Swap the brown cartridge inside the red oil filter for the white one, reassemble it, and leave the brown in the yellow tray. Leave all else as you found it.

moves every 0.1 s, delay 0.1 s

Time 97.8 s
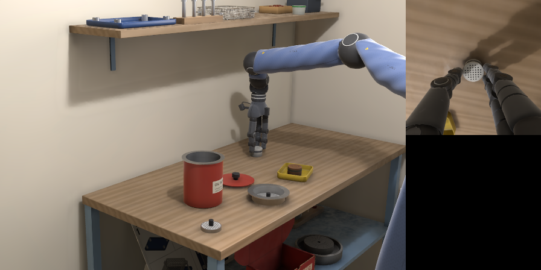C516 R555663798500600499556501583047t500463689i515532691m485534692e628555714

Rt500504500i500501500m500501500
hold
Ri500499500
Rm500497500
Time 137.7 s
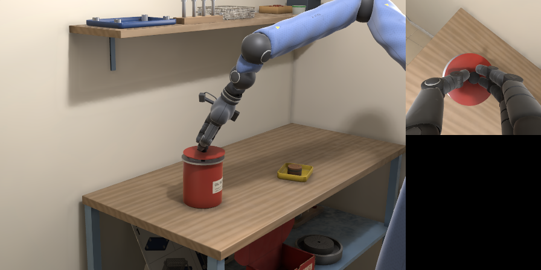C516 R500626672457585530521477595015t500480677i515514676m485522679e627517696

Rt500508497m500488496
R501502498i500498499
R500502499t500508497
hold
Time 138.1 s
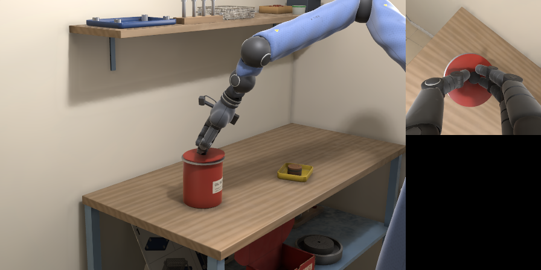C516 R500628672457585530521477595014t500481676i515513676m485522678e626517695

R500501499t500508497i500499500m500486496
R500499498t500509497i500498500
R499498498m500486495
R499500498
R499501498t500508497i500501500m500488496
R500500498t500507497
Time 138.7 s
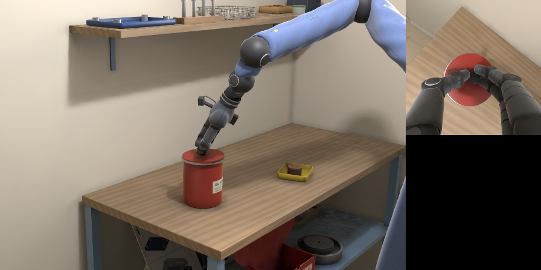C516 R499628672457585530521477595013t500481676i515511676m485522678e625517695

R500499498t500506498i500502500m500489496
R500499498501500500500
Rt500507498m500487496
Rt500506498i500499500m500490497
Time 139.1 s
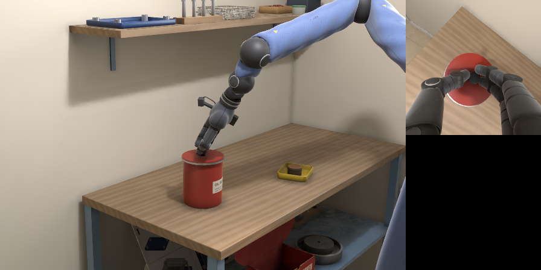C516 R499628671457585530521477595014t500481676i515513676m485522678e625517695

Rt500502499i500499500m500497499
Rt500499500i500501500m500501500
Rt500498500i500503500m500502500
Rt500496500i500504500m500503500
